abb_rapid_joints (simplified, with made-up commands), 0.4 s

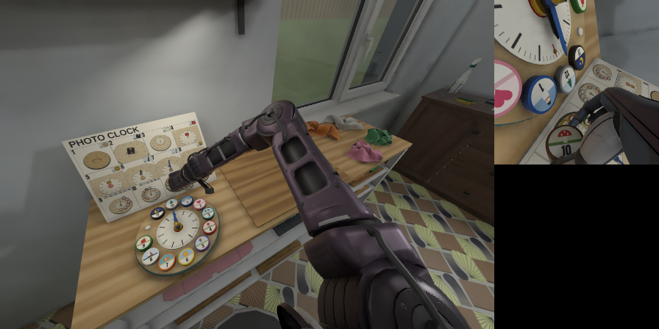R joints 102 23 -133 89 48 -14 7, 610 -37 67, 62 -17 -77, 10 99 -14, 32, tips 15 2 105, 17 54 105, 5 38 52, -8 35 47, -18 35 43. Torso joints 608. Base. Camera 124 -43 555, 64 -37 -67, -50 -87 0
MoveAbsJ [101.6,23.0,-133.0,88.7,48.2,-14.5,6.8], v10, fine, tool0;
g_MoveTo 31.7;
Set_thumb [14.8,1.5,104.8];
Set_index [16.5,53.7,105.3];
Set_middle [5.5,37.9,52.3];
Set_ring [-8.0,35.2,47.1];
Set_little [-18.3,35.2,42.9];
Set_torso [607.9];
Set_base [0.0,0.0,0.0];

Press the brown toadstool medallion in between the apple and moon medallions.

MoveAbsJ [103.5,34.1,-126.2,94.0,75.4,-28.8,3.5], v200, fine, tool0;
g_MoveTo 16.5;
Set_thumb [17.8,23.5,103.8];
Set_index [16.5,34.7,97.8];
Set_middle [5.5,37.9,52.2];
Set_ring [-9.0,36.2,47.1];
Set_little [-18.1,35.3,42.8];
Set_torso [605.9];
Set_base [0.0,0.1,0.0];
